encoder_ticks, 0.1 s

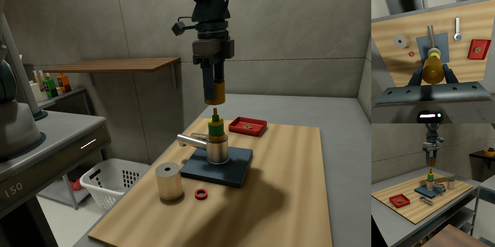R joints 7 38 54 100 -35 60 -118, 490 268 229, -1 1 -100, 5 100 1, 49. Torso joints 585. Base. Camera 681 -249 392, -43 81 -40, 90 43 -10
2126,2483,2667,3191,1653,2731,711,49,585,0,0,2048

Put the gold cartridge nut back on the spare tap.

2116,2503,2664,3203,1627,2711,681,39,585,0,0,2048
